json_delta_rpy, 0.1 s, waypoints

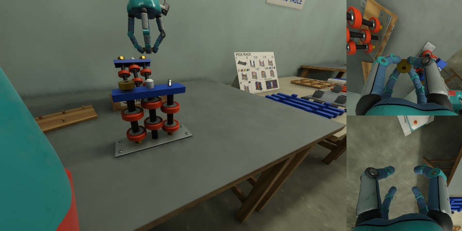R 355 -286 218, 0 0 -100, 94 33 0, 57, tips 0 -35 123, 35 0 123, 0 35 123, -35 0 123. L 375 389 216, -1 -4 -100, 79 -61 2, 22, tips 0 17 123, 18 0 123, 0 -19 122, -18 0 123. Base. Head 44 30. Camera 142 63 215, 62 60 -50, 69 -72 0

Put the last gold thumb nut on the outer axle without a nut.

{"right": {"position": {"x": 0.6, "y": 0.6, "z": 0.5}, "rotation": {"roll": -0.1, "pitch": -0.2, "yaw": 0.4}, "thumb": {"thumb_x": 0.0, "thumb_y": -0.1, "thumb_z": 0.0}, "index": {"index_x": -0.4, "index_y": 0.0, "index_z": -0.1}, "middle": {"middle_x": 0.0, "middle_y": 0.1, "middle_z": -0.1}, "ring": {"ring_x": -0.1, "ring_y": 0.0, "ring_z": -0.1}}, "left": {"position": {"x": -27.9, "y": -79.3, "z": -7.9}, "rotation": {"roll": -0.4, "pitch": 0.1, "yaw": 8.2}, "grip": 0.06, "thumb": {"thumb_x": 0.0, "thumb_y": -13.1, "thumb_z": -7.1}, "index": {"index_x": -19.2, "index_y": 0.0, "index_z": -10.3}, "middle": {"middle_x": 0.0, "middle_y": 18.2, "middle_z": -9.4}, "ring": {"ring_x": 19.1, "ring_y": 0.0, "ring_z": -10.3}}, "base": {"forward": 0.2, "left": 0.0, "turn_left": 0.0}, "head": {"pan": -0.5, "tilt": 0.0}}
